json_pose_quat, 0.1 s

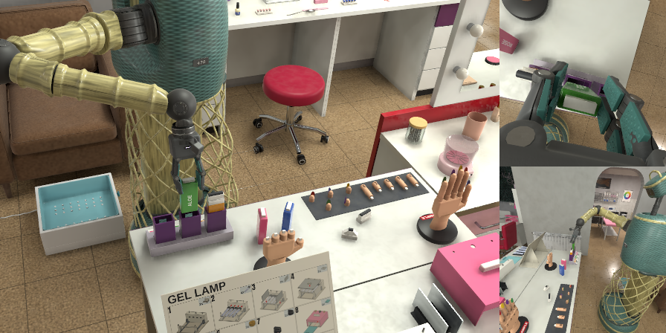R 685 -265 241, 32 -6 -94, -17 -99 0, 49. Camera 1765 -725 1258, -66 40 -63, 49 87 5
{"arm": {"position": [0.685, -0.265, 0.241], "rotation": [0.014, 0.982, -0.085, 0.166], "gripper": 0.049}}

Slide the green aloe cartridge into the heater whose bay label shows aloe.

{"arm": {"position": [0.691, -0.265, 0.238], "rotation": [0.014, 0.982, -0.089, 0.166], "gripper": 0.045}}
